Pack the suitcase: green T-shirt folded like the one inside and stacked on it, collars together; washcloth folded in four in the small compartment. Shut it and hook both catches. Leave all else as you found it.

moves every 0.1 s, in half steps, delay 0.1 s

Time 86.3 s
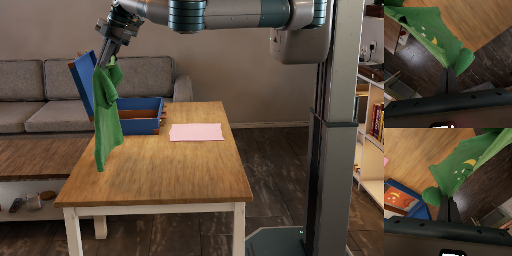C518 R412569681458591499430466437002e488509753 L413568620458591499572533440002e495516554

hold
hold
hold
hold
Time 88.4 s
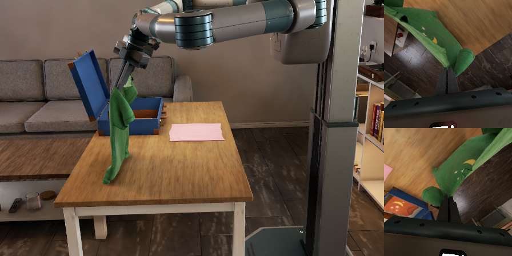C518 R427589681456590499430465437002e490519759 L428589620456590500571535439002e500527546

R564550501500498504500 L566552501500500504500
R568552503500500504500 L568552501
R572552503500500504500 L570552501500500504500
R572552501500500504500 L572552501500500504500
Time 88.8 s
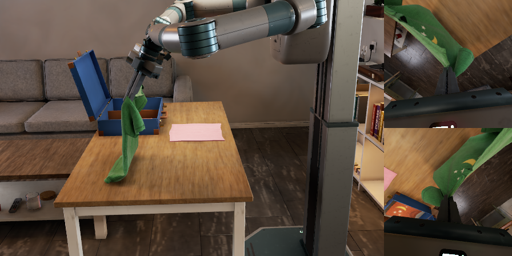C518 R437598681454589499431464437002e492525763 L438597620454589499571536439002e503532542

R572552501502500504500e506536506 L572552501500500506500
R572552501502500504500e506536506 L572552501
R572552503502500506500e506538504 L572552501500500504500
R572552501 L572552501500500504500
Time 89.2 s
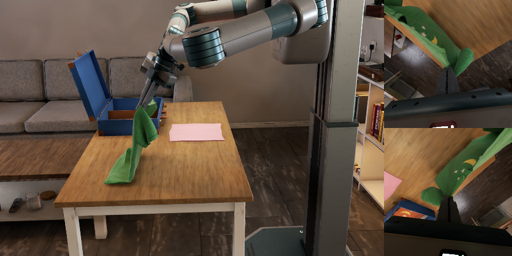C518 R448606682452588499432462437002e493530764 L449606620451587499570538440002e506539539

R572554503500500504500 L572552501498500504500
R572552501500500504500 L572550503498500506500e516542494
R574552503500500506500 L574552503e516542496
R574550503500500506500 L574550503500500506500e518542496
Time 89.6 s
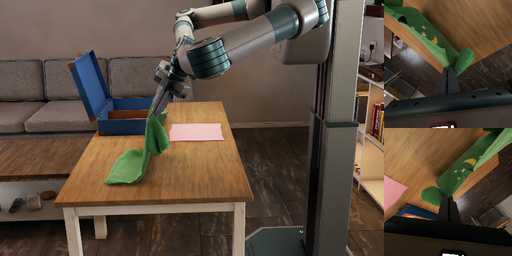C518 R459615682450586499433460437002e494538765 L460614620449586499569540439002e509546538

R574550501500500506500 L574550501
R574548501 L576548501500500506500
R574548501500500506500 L576548501
R576548501 L576548501500502506500
